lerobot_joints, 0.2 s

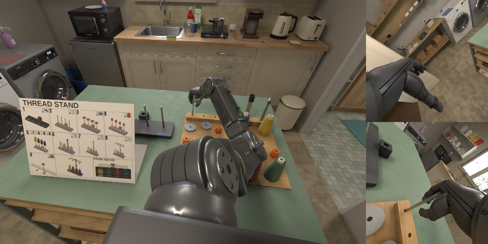R joints -37 39 79 77 58 -58 -26, 130 -787 104, 5 -19 -98, 72 -68 17, 19, tips 13 24 104, 20 55 105, 5 57 105, -8 34 55, -18 33 49. L joints -20 138 54 114 108 -70 61, 446 158 469, 0 0 -100, -100 0 0, 81, tips 13 10 103, 18 -89 104, 3 -90 105, -11 -90 102, -24 -88 86. Torso joints 818. Base. Head -80 42. Camera 65 -84 615, 13 -73 -67, -98 -17 0
{"right_j1.pos": -37.0, "right_j2.pos": 38.8, "right_j3.pos": 78.8, "right_j4.pos": 76.9, "right_j5.pos": 58.1, "right_j6.pos": -57.6, "right_j7.pos": -26.3, "right_grip.pos": 23, "right_thumb_x.pos": 12.8, "right_thumb_y.pos": 24.5, "right_thumb_z.pos": 103.8, "right_index_x.pos": 19.6, "right_index_y.pos": 55.0, "right_index_z.pos": 105.3, "right_middle_x.pos": 5.1, "right_middle_y.pos": 56.6, "right_middle_z.pos": 105.1, "right_ring_x.pos": -8.2, "right_ring_y.pos": 33.5, "right_ring_z.pos": 54.7, "right_little_x.pos": -18.0, "right_little_y.pos": 32.7, "right_little_z.pos": 49.4, "left_j1.pos": -19.5, "left_j2.pos": 137.6, "left_j3.pos": 54.2, "left_j4.pos": 114.1, "left_j5.pos": 108.2, "left_j6.pos": -70.4, "left_j7.pos": 60.8, "left_grip.pos": 100, "left_thumb_x.pos": 12.7, "left_thumb_y.pos": 10.3, "left_thumb_z.pos": 103.3, "left_index_x.pos": 17.7, "left_index_y.pos": -89.0, "left_index_z.pos": 104.3, "left_middle_x.pos": 3.3, "left_middle_y.pos": -89.5, "left_middle_z.pos": 105.2, "left_ring_x.pos": -10.5, "left_ring_y.pos": -90.1, "left_ring_z.pos": 102.1, "left_little_x.pos": -23.7, "left_little_y.pos": -87.9, "left_little_z.pos": 85.7, "t1.pos": 818.1, "forward.pos": 0.0, "left.pos": 0.0, "turn_left.pos": 0.0, "pan.pos": -80.0, "tilt.pos": 42.1}

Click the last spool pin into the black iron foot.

{"right_j1.pos": -36.8, "right_j2.pos": 38.5, "right_j3.pos": 78.3, "right_j4.pos": 77.5, "right_j5.pos": 57.7, "right_j6.pos": -57.5, "right_j7.pos": -25.7, "right_grip.pos": 28, "right_thumb_x.pos": 12.5, "right_thumb_y.pos": 21.5, "right_thumb_z.pos": 103.5, "right_index_x.pos": 19.6, "right_index_y.pos": 56.6, "right_index_z.pos": 105.5, "right_middle_x.pos": 4.9, "right_middle_y.pos": 56.5, "right_middle_z.pos": 105.2, "right_ring_x.pos": -9.0, "right_ring_y.pos": 33.5, "right_ring_z.pos": 55.7, "right_little_x.pos": -17.8, "right_little_y.pos": 32.7, "right_little_z.pos": 50.8, "left_j1.pos": -19.5, "left_j2.pos": 137.6, "left_j3.pos": 54.2, "left_j4.pos": 114.1, "left_j5.pos": 108.2, "left_j6.pos": -70.4, "left_j7.pos": 60.8, "left_grip.pos": 100, "left_thumb_x.pos": 12.7, "left_thumb_y.pos": 10.3, "left_thumb_z.pos": 103.3, "left_index_x.pos": 17.7, "left_index_y.pos": -89.0, "left_index_z.pos": 104.3, "left_middle_x.pos": 3.3, "left_middle_y.pos": -89.5, "left_middle_z.pos": 105.2, "left_ring_x.pos": -10.5, "left_ring_y.pos": -90.1, "left_ring_z.pos": 102.1, "left_little_x.pos": -23.7, "left_little_y.pos": -87.9, "left_little_z.pos": 85.7, "t1.pos": 818.1, "forward.pos": 0.0, "left.pos": 0.0, "turn_left.pos": 0.0, "pan.pos": -80.0, "tilt.pos": 42.1}
